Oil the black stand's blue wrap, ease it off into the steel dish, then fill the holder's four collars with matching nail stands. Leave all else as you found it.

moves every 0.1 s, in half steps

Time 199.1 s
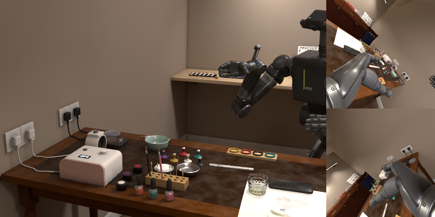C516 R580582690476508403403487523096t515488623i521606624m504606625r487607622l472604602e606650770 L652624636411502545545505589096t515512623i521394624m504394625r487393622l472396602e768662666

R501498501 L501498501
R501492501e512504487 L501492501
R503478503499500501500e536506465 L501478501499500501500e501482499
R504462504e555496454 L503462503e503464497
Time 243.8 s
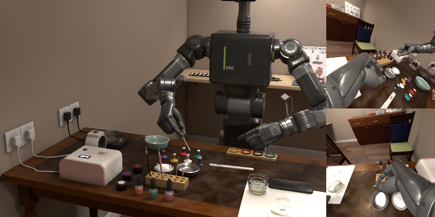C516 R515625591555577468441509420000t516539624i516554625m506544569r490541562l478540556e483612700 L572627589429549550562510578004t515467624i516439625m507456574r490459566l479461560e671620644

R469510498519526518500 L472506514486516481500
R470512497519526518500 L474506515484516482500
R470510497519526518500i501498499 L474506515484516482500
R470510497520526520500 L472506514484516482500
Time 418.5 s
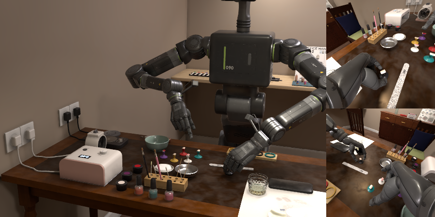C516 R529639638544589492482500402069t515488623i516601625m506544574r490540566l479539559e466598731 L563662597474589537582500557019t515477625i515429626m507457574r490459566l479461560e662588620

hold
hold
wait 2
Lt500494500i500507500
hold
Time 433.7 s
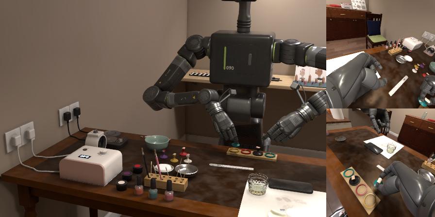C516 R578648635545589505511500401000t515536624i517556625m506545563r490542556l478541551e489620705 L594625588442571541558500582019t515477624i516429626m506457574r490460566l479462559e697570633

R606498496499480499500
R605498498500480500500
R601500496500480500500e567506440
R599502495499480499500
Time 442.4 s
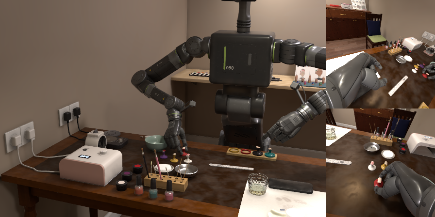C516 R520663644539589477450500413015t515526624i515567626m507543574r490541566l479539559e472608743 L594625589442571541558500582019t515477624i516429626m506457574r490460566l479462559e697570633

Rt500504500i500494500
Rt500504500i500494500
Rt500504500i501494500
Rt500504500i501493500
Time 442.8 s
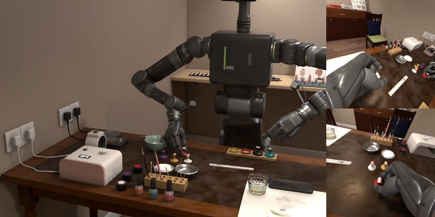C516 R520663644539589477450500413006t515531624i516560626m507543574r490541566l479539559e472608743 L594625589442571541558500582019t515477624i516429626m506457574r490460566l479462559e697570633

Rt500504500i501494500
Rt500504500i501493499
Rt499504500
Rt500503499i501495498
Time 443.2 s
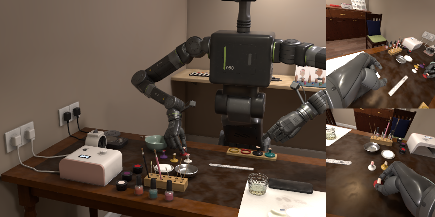C516 R520663644539589477450500413001t515533625i517555626m507543574r490541566l479539559e472608743 L594625589442571541558500582019t515477624i516429626m506457574r490460566l479462559e697570633

Rt500508497i501491497m500500497r500500498l500500498
Rt501510496i501489496r500500497
Rm500500497l501500497
Rt501511497i502489496m500500497r500500497
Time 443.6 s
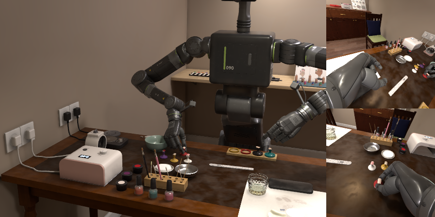C516 R520663644539589477450500413000t515534624i516553626m507543571r490541563l479539557e472608743 L594625589442571541558500582019t515477624i516429626m506457574r490460566l479462559e697570633

Rm500500497r500500497l501501498
Rm500500497l500500498
R500494500i502489496m500500497r500500497l500500498
R500468500t502511497m500500497l500500498e488482495
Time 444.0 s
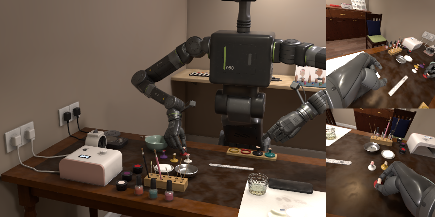C516 R520662644539589477450500413000t515534624i517553626m507544567r490540560l479540554e472608743 L594625589442571541558500582019t515477624i516429626m506457574r490460566l479462559e697570633

R503442500m500500497r500501497l500501498
R518432500500494500500
R541438498500486500500m500501498r500501498l500501498
R572460497500478500500
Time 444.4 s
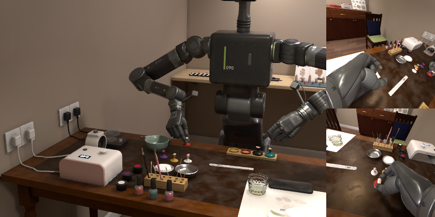C516 R525650644540589479454500411000t516534624i517553626m507544564r490541558l478541552e469604740 L594625589442571541558500582019t515477624i516429626m506457574r490460566l479462559e697570633

R598486496500472500500
R611498495500468500500m500501499r500501499l500501499
R611498495500466500500e533542438
R609498497500466500500e535536434
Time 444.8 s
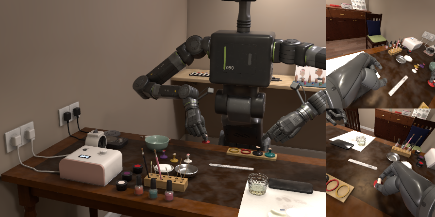C516 R547648644544589489475500403000t516534624i517553626m507545563r490542556l478542551e476613729 L594625589442571541558500582019t515477624i516429626m506457574r490460566l479462559e697570633

R609498497500468500500e541536432
R608498495500468500500e547536432
R608500495500468500500e551532431
R608502498500468497500e554528431
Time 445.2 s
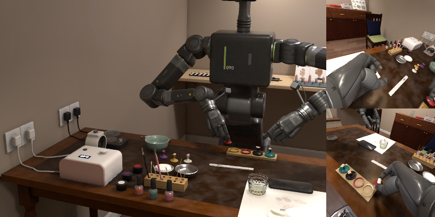C516 R571648643545589500499500400000t516534624i517553626m507545563r490542556l478542551e486621714 L594625589442571541558500582019t515477624i516429626m506457574r490460566l479462559e697569633

R599506497499472499500e555522438
R575522497500482500500
R545534500500492500500
R518526503
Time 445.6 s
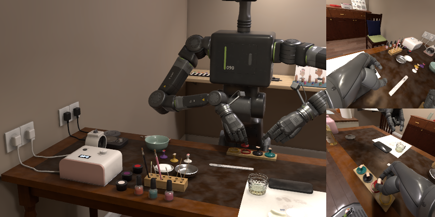C516 R588653643544589506514500401000t516534624i517553626m507545563r490542556l478542551e496625706 L594625588442571541558500582019t515477624i516429626m506457574r490460566l479462559e697570633

hold
hold
hold
R500500503490498498500
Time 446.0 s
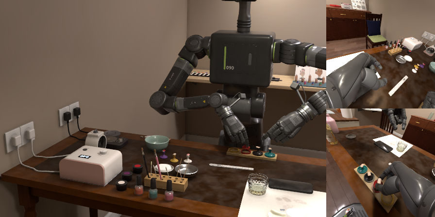C516 R588654643545589506514500401000t516534624i517553626m507545563r490542556l478542551e497626706 L594625589442571541558500582019t515477624i516429626m506457574r490460566l479462559e697569633

R498502504478498496500
R498504507469500495500
R498504507466502495500
R500506506469502495500
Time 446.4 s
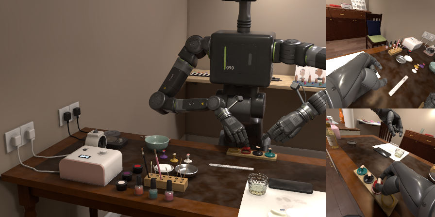C516 R588655643548587489514480403000t516534624i517553626m507545563r490542556l478542551e496629716 L594625589442571541558500582019t515477624i516429626m506457574r490460566l479462559e697570633

R498508507473500497500
R497510508483500499500
R497510511
R498508510501500499500
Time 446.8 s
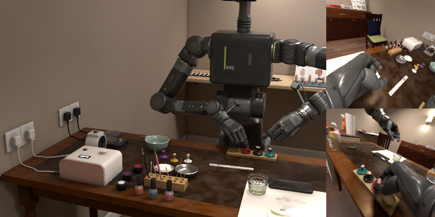C516 R588657645549585478513467406000t516534624i517553626m507545563r490542556l478542551e497631724 L594625589442571541558500582019t515477624i516429626m506457574r490460566l479462559e697570633

R498506507507500499500
R497504500515500502500
R500502494524500503500e493486450
R499500490531500505500
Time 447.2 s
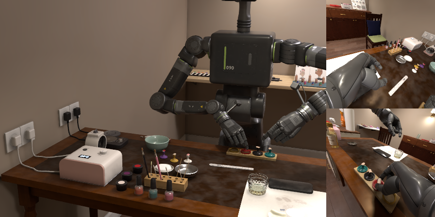C516 R588659645548587487514478403000t516534624i517553626m507545563r490542556l478542551e496630719 L594625589442571541558500582019t515477624i516429626m506457574r490460566l479462559e697570633

R499502490534500505500
R501502492530500503500
R499500496521500503500
hold
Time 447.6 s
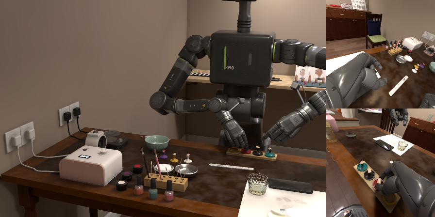C516 R588659644545589505514499401000t516534624i517553626m507545563r490542556l478542551e497627708 L594625589442571541558500582019t515477624i516429626m506457574r490460566l479462559e697569633

hold
hold
Rt501506498i501494498
Rt500501500i500499500
Rt500499500i500501500
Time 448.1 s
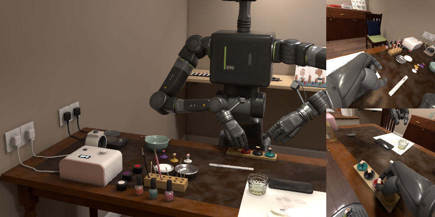C516 R588659644545589506514500401001t516534624i517554626m507545563r490542556l478542551e497627708 L594625589442571541558500582019t515477624i516429626m506457574r490460566l479462559e697569633

Rt500498500i500502500
Rt500498500
Rt500497500i499503500
Rt500492500i499511500m500498503r500500503l500498503
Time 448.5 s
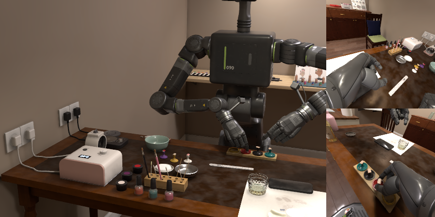C516 R588659644545589506514500401005t515531624i517556626m507545563r490542556l478542551e497627708 L594625589442571541558500582019t515477624i516429626m506457574r490460566l479462559e697569633

Rt500489500i499514500m500499504r500499504l500499503
Rt500493500m500499507r500497504l501498506
Rt500498500r500499505l500500504
Rm500500503l500500503
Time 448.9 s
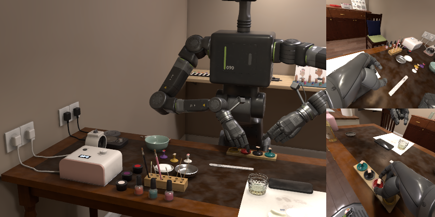C516 R588659644545589506514500401020t515522624i516570626m507544570r490540561l478540556e497627708 L594625589442571541558500582019t515477624i516429626m506457574r490460566l479462559e697569633

Rm500500502r500500504l500500502
Rm500500502
Rr500500502
Rm499500502l501500501
R500498503m499500502
R498498504
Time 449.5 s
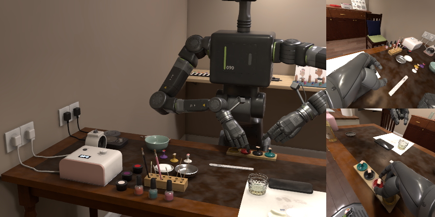C516 R588659644545589506514500401019t515523624i516570626m506544573r490540566l479540559e497627708 L594625589442571541558500582019t515477624i516429626m506457574r490460566l479462559e697569633

Rl500499501
Rm500500501
R498498504
R494490502
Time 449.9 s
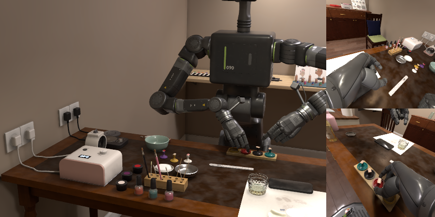C516 R588659644545589506514500401019t515523624i516570626m506543574r490541566l479539560e496627708 L594625589442571541558500582019t515477624i516429626m506457574r490460566l479462559e697569633

R487474501
R472462498
R451456496500504500500
R428464491500510500500
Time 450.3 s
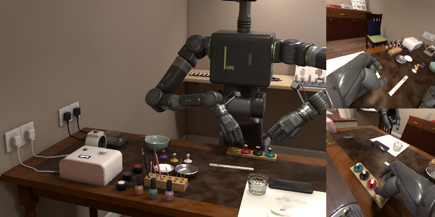C516 R580651643545589505512499401019t515523624i516570626m506543574r490541566l479539560e492623708 L594625589442571541558500582019t515477624i516429626m506457574r490460566l479462559e697569633

R405480486500514500500
R393494485501518499500e438456542
R390496485501520499500
R389496483500520500500
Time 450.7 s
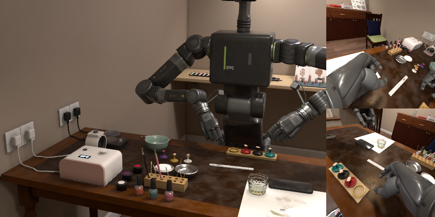C516 R558650639545589499498500400019t515523624i516570626m506543574r490541566l479539560e479615716 L594625589442571541558500582019t515477624i516429626m506457574r490460566l479462559e697570633

R389498483500518500500
R392498484500518500500
R389498483500520500500
R392498484500520500500
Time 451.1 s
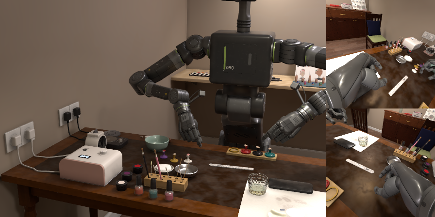C516 R534650635545589493484500401019t515523624i516570626m506543574r490541566l479539560e471605726 L594625589442571541558500582019t515477624i516429626m506457574r490460566l479462559e697570633

R389498483500520500500
R391496482499518501500e474456525
R392496484499518501500
R409504485500518500500
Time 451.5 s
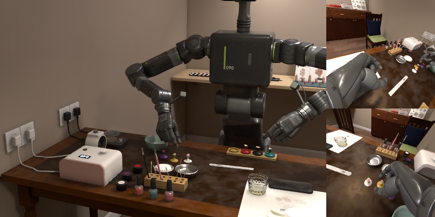C516 R511649630543589486470500404019t515523624i516570626m506543574r490541566l479539560e465597731 L594625589442571541558500582019t515477624i516429626m506457574r490460566l479462559e697570633

R440516486500514500500
R469520490
R490510495500502500500
hold
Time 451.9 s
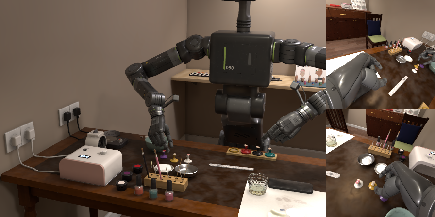C516 R505653628543589485466500406019t515523624i516570626m506543574r490541566l479539560e465596732 L594625589442571541558500582019t515477624i516429626m506457574r490460566l479462559e697570633

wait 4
R503498503
hold
hold
hold
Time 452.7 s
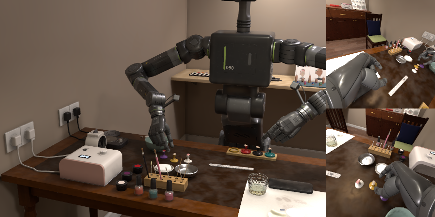C516 R505652629543589485466500406019t515523624i516570626m506543574r490541566l479539560e465596732 L594625589442571541558500582019t515477624i516429626m506457574r490460566l479462559e697570633

R507516499
R516532497
R520536496
R514528495
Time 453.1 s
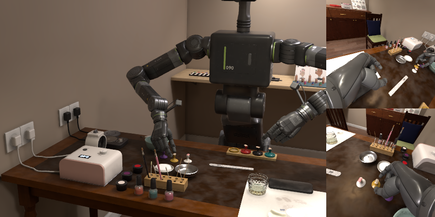C516 R508659628543589485466500406019t515523624i516570626m506543574r490541566l479539560e467600731 L594625589442571541558500582019t515477624i516429626m506457574r490460566l479462559e697570633

R513526497
R511522498
R507512499
hold
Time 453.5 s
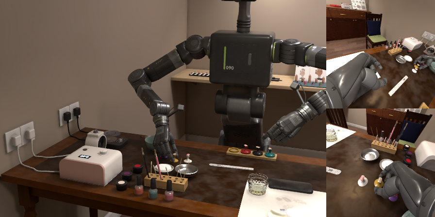C516 R510663627543589485466500406019t515523624i516570626m506543574r490541566l479539560e469604729 L594625589442571541558500582019t515477624i516429626m506457574r490460566l479462559e697570633

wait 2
Rt500505500i500493500
hold
Rt500505500i500493499
Rt500505500i500492499
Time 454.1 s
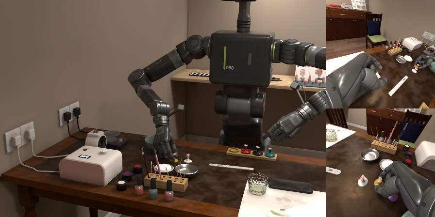C516 R510663627543589485466500406012t515527624i516565626m506543574r490541566l479539560e469604730 L594625589442571541558500582019t515477624i516429626m506457574r490460566l479462559e697570633

hold
Rt499504500
Rt499505500i500496500
Rt500505500i501496500
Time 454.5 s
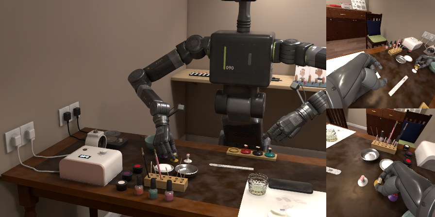C516 R510663627543589485466500406003t515533625i516558625m506544574r490541566l479539560e469604730 L594625589442571541558500582019t515477624i516429626m506457574r490460566l479462559e697570633

Rt500505500i500496500
Rt500502500i500499500
Rt501506498i501495498m500500499l500500499
Rt501510496i502491496m500500497r500500497l501500497
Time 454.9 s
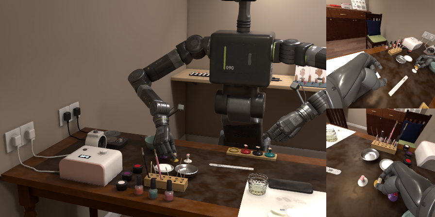C516 R510663627543589485466500406000t515535625i516556626m506544574r490541566l479539559e469604730 L594625589442571541558500582019t515477624i516429626m506457574r490460566l479462559e697570633

Rt501511496i502489496
Rm500500497
Rt501511497i501489496m500500497r500500497l501500497
Rm500500497
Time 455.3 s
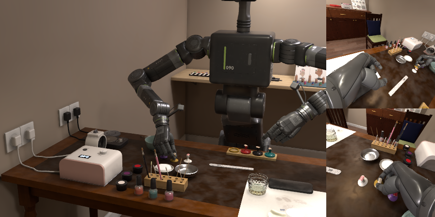C516 R510663627543589485466500406000t515536624i516555625m506544570r491540562l479539556e469604730 L594625589442571541558500582019t515477624i516429626m506457574r490460566l479462559e697570633

Rm500500497r500500497
Rm500500497r499500497l500500498
hold
R501482501m500500497r500501497l500501498
